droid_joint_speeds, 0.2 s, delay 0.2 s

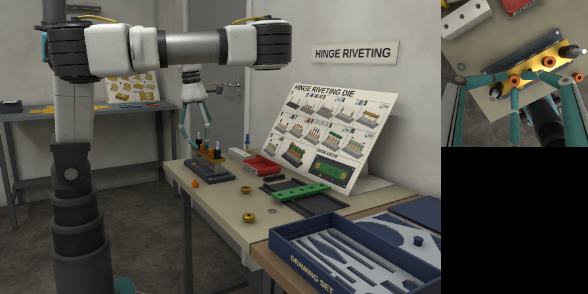R joints 98 22 -91 117 -95 93 61, 397 13 81, 13 -7 -99, -83 -55 -7, 26, tips 0 -20 199, 17 10 199, -17 10 200. Torso joints 280. Base. Camera 28 -931 356, 40 88 -27, 91 -42 0

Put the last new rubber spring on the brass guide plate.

[0.06, 0.27, 0.13, 0.21, 0.19, 0.03, -0.48, 0.83, 0.000, -0.010, 0.000, 0.009, 0.005, 0.000, -0.010, 0.005, 0.000, 0.000, 0.000, 0.000, 0.00]
